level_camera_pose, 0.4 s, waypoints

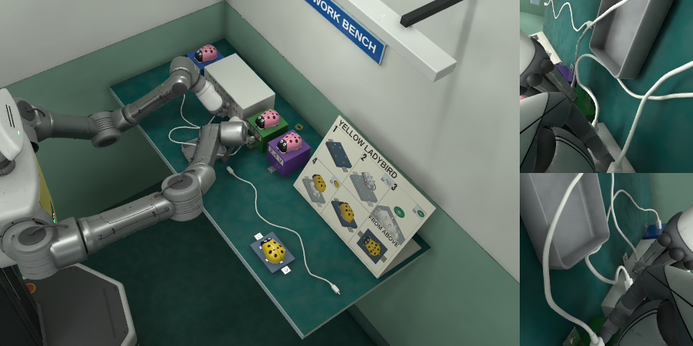R 54 1613 1370, 61 74 28, -57 15 81, 3, tips 16 36 134, 18 62 135, 7 49 67, -11 47 60. L -39 1613 1501, 44 76 48, -57 -18 80, 2, tips 16 -38 133, 17 -64 135, 7 -49 67, -11 -46 60. Base. Camera 1661, 5 80 60, 100 -6 0
R514903592561574528443515581003t500500500i500500500m500500500r500500500 L490903625544576548443482580002t500500500i500500500m500500500r500500500 B500500500

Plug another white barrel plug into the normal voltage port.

R513901592562574527447514584011t499494500i499507500m500499504r500499504 L489901624543576550440482578011t499506501i499493500m500501504r500501505
